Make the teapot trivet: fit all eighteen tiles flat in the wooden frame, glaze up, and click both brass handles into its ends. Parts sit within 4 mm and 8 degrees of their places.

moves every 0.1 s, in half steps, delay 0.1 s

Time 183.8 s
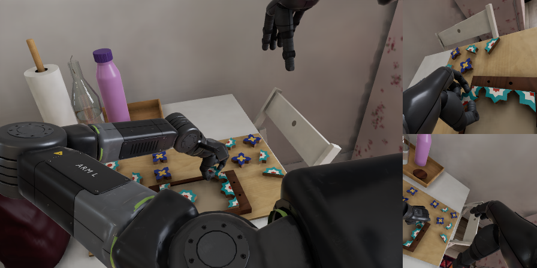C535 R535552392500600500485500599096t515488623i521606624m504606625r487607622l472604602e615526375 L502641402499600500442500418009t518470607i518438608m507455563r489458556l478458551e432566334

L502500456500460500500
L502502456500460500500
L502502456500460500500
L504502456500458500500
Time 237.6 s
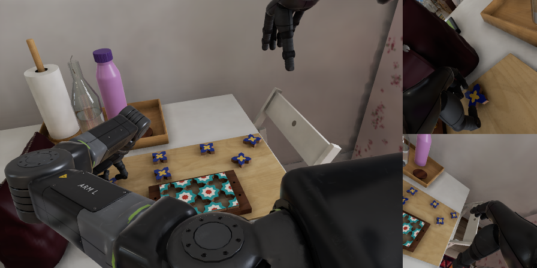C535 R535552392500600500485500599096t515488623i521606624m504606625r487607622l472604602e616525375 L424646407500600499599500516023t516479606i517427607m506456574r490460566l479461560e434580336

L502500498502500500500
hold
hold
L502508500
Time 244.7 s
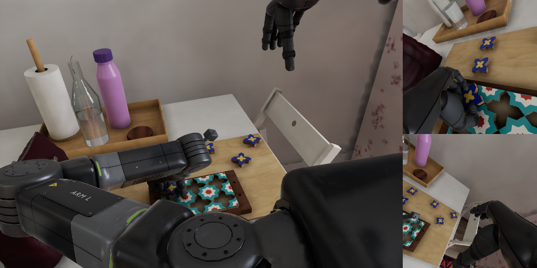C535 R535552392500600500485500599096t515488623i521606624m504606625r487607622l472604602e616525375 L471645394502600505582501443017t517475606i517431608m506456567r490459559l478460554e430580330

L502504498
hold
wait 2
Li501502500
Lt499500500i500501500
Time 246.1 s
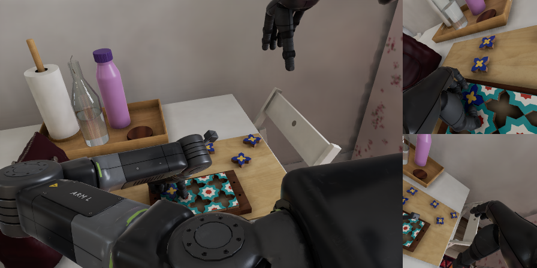C535 R535552392500600500485500599096t515488623i521606624m504606625r487607622l472604602e616525375 L472646394502600505582501443023t517479606i516426608m506457572r490459561l479461556e431581330

L500482506500506500500r500500502l500500502
L496488516498518502500m500500501r500500502
L488496538498528502500r500500502
L480502566498536502500l501499501
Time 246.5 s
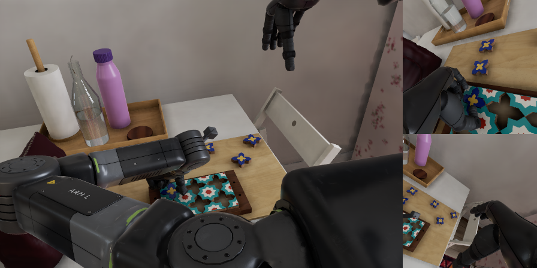C535 R535552392500600500485500599096t515488623i521606624m504606625r487607622l472604602e616525375 L471643396502600504577501437023t517479606i516426608m506457574r490459564l478462559e430578329

L472502586498538500500r500501501
L470500598498540502500r500501501e508488516
L470498600500540502500e514488524
L470498602500540502500e520490532
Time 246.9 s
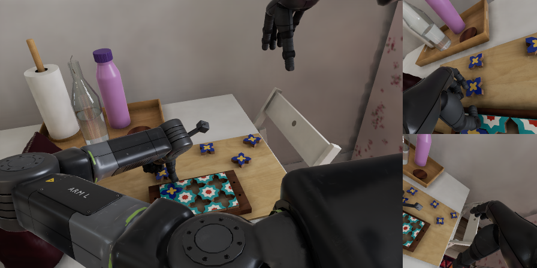C535 R535552392500600500485500599096t515488623i521606624m504606625r487607622l472604602e615525375 L466644411502600502561500421023t517479606i516426608m506457574r490459565l479461559e431577331

L472502596500540502500
L474510584500540502500
L480516564500538502500
L488518544500532502500
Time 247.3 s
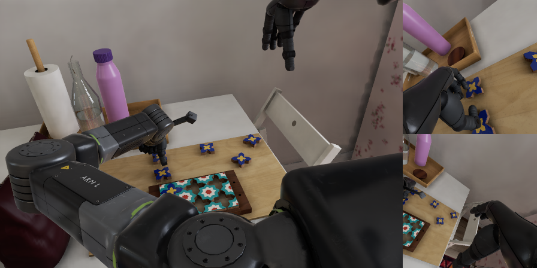C535 R535552392500600500485500599096t515488623i521606624m504606625r487607622l472604602e616525375 L459645432501600499533499406023t517479606i516426608m506457574r490460566l479461560e436577339

L496514524502522502500
hold
hold
L502500498
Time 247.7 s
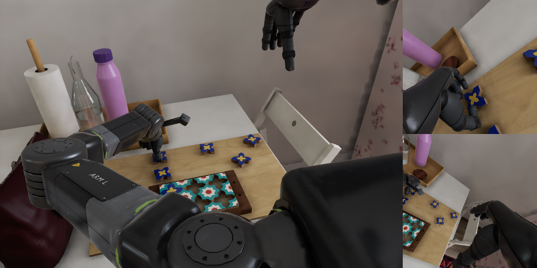C535 R535552392500600500485500599096t515488623i521606624m504606625r487607622l472604602e616525375 L457647437500600500521500402023t517479606i516426608m506457574r490460566l479461560e437578340

hold
L500502500500500500500
L502510498
L502518498
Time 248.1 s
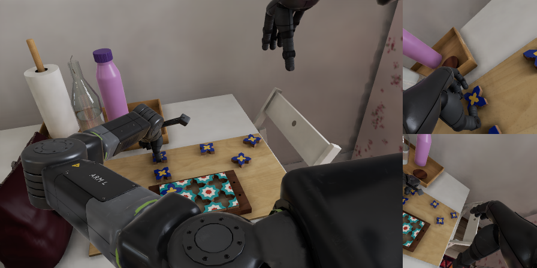C535 R535552392500600500485500599096t515488623i521606624m504606625r487607622l472604602e616525375 L457647437500600500521500402023t517479606i516426608m506457574r490460566l479461560e438578341

L502520498
L502516500
L502510498
hold
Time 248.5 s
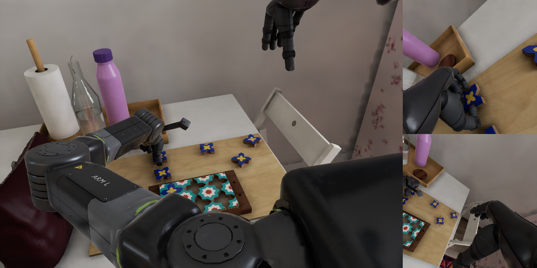C535 R535552392500600500485500599096t515488623i521606624m504606625r487607622l472604602e616525375 L457651437500600500521500402023t517479606i516426608m506457574r490460566l479461560e438580341

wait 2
Lt500497500i500503500
Lt501495500i501505500
Li501505500
Lt500497500i501505500
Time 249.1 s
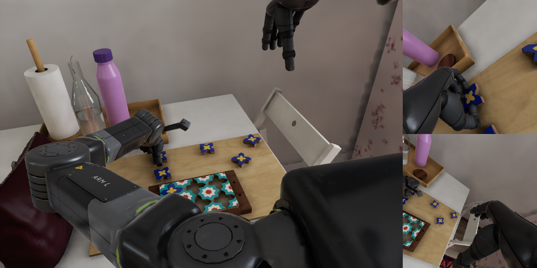C535 R535552392500600500485500599096t515488623i521606624m504606625r487607622l472604602e616525375 L457651437500600500521500402018t517476606i517430608m506457574r490460566l479461560e438580341

Lt499502500i500501499
Lt499500499i500503498m500500499r500500499l500500499
Lt500497499i500504498m500500497r500500497l500500497
L502492498t500498499i500502499
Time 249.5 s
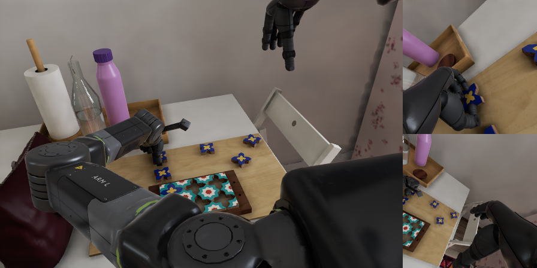C535 R535552392500600500485500599096t515488623i521606624m504606625r487607622l472604602e616525375 L457651437500600500521500402018t517477606i517432607m506457574r490460565l479461559e438580341

L502482498i500502500m500500497r500500497l500500497
L506470496500504500500m500500497r500499497
L512464490500510500500m500500497l500499498e490474492
L522458474500522500500
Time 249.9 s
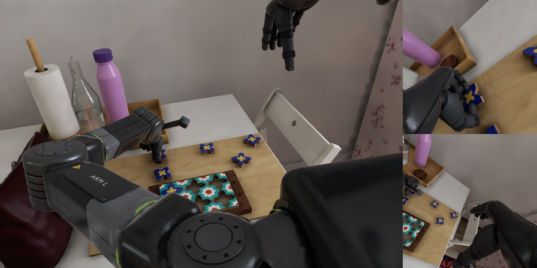C535 R535552392500600500485500599096t515488623i521606624m504606625r487607622l472604602e616525375 L458647436500600500519500402017t517476606i517432608m506457569r490459561l479461556e437577340

L532462456500532500500
L548474438500536500500
L558488424500538500500t501498500
L564496418500538500500i501504499m500499499r500500499
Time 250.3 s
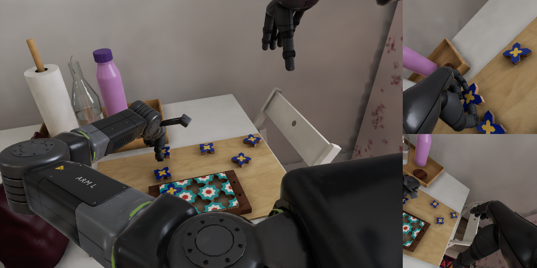C535 R535552392500600500485500599096t515488623i521606624m504606625r487607622l472604602e616525375 L465640427499600500498500400017t517476606i517432608m506457568r490459560l478460555e431574332

L564500416498538500500t501497499m500499498r500499498l500500499
L566502418498538498500m500500497l500499498e480492464
L566502418498538498500t500496498i501504498m500500497r500499498e484490468
L558506428500536498500i500505498r500499498l500499498e488494474
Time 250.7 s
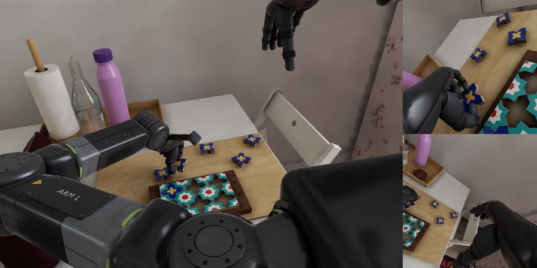C535 R535552392500600500485500599096t515488623i521606624m504606625r487607622l472604602e616526375 L476640412499600500475500403017t518476607i517432608m506456566r490458559l478459554e427574325

L548512436500536500500m500499498
L536516454498532500500
L524514472498524500500
L514508486500514500500
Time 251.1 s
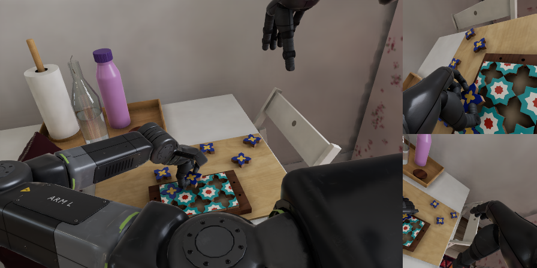C535 R535552392500600500485500599096t515488623i521606624m504606625r487607622l472604602e616525375 L486642399499600500450500413017t518476607i517432608m506455563r490457557l478458552e425574321

L506504494500506500500
hold
hold
hold
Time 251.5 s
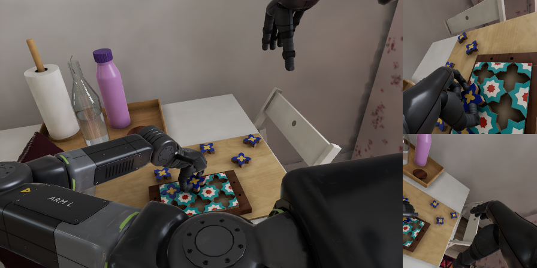C535 R535552392500600500485500599096t515488623i521606624m504606625r487607622l472604602e616525375 L487643398500600500446500416017t518476607i517432608m506455563r490457557l478458552e425574321

L502504498500506498500
L500506498502512498500
L500510498502510498500
L502510498
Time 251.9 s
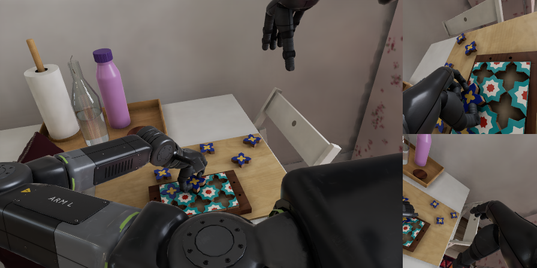C535 R535552392500600500485500599096t515488623i521606624m504606625r487607622l472604602e616525375 L487643398501600501442501418017t518476607i517432608m506455563r490457557l478458552e425574320

L502510498
L502510498
L502508498
L502506498
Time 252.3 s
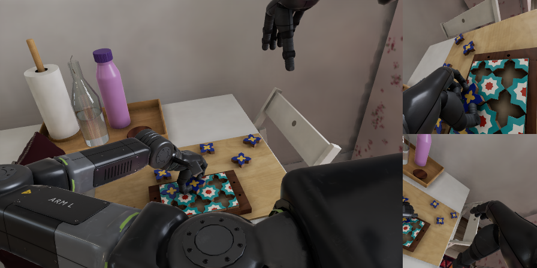C535 R535552392500600500485500599096t515488623i521606624m504606625r487607622l472604602e616525375 L487645398501600501442501419017t518476607i517432608m506455563r490457557l478458552e425575321

hold
L502502500
hold
hold
hold
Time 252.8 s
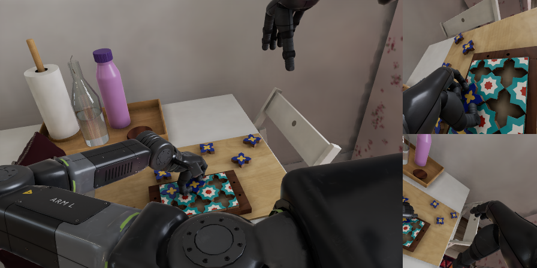C535 R535552392500600500485500599096t515488623i521606624m504606625r487607622l472604602e616525375 L487646398501600501442501419017t518476607i517432608m506455563r490457557l478458552e425575321

Lt499498499i500502499
Lt500501500i500501500
Li500499500
Lt500502500i500498500
Lt500503500i500497500
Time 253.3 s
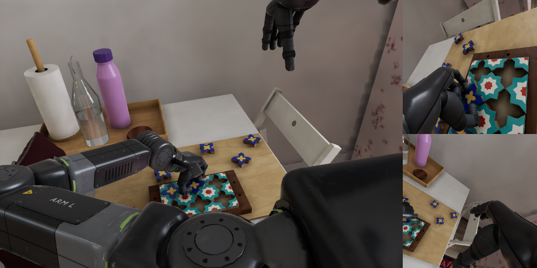C535 R535552392500600500485500599096t515488623i521606624m504606625r487607622l472604602e616525375 L487646398501600501442501419018t518476607i517431608m506455563r490457557l478458552e425575321

Lt499503500i499495500m500501504r500501502l500501501
Li499497500m500502507r500500504l501502505
Lm500502507r500502506l500501503
L502496498m500500506r500501504l501502503
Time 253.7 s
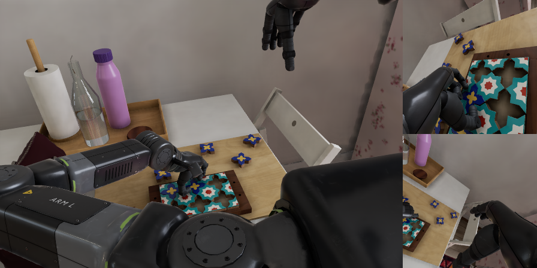C535 R535552392500600500485500599096t515488623i521606624m504606625r487607622l472604602e616525375 L487646398501600501442501419023t517480607i516427608m506457570r490458561l478460555e425575321

L502486498m500499504l501501503
L504482506500494500500r500500502l501501503
L506488518500484500500
L512498542500474502500m500500501r500500502l500500502
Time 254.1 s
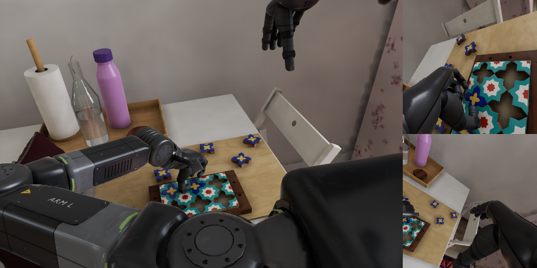C535 R535552392500600500485500599096t515488623i521606624m504606625r487607622l472604602e616525375 L487643400501600501446501416023t517480607i516427608m506456573r490459564l479461558e426574322

L516502572500466502500e532502562
L522502596500462502500r500501501e544504578
L524500608500460500500r500501501e556506586
L524500608500460500500e564508586
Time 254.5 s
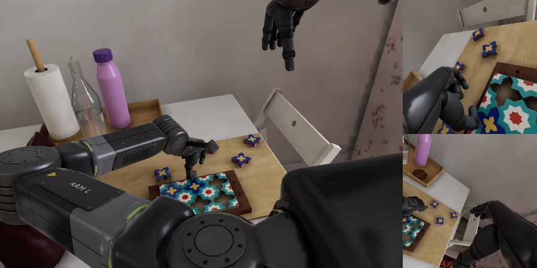C535 R535552392500600500485500599096t515488623i521606624m504606625r487607622l472604602e616525375 L491643417500600500468500405023t517480607i516427608m506456574r490460566l479461560e434576336

L524500610500460502500
L522504604502462502500
L522512592502462502500
L516516570502464502500
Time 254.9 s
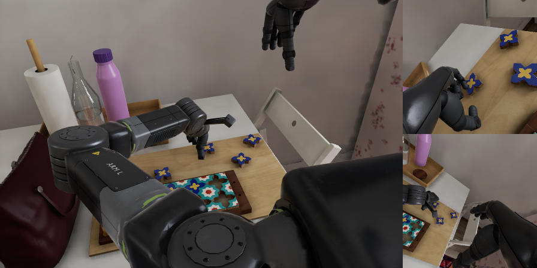C535 R535552392500600500485500599096t515488623i521606624m504606625r487607622l472604602e615525375 L494644436500600500492500400023t517480607i516427608m506456574r490460566l479461560e445577348

L512518546500470500500
L506514526500478500500
L502508510
hold
